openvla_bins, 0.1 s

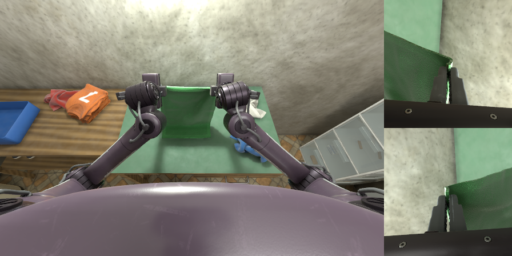R 107 -160 573, -1 -37 93, 0 93 37, 4. L -132 -159 572, 0 -37 93, -1 -93 -37, 4. Base. Head 0 60. Camera 730, 0 -50 -87

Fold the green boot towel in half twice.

128 125 136 126 128 128 0 128 125 137 128 128 128 5 128 128 128 128 128
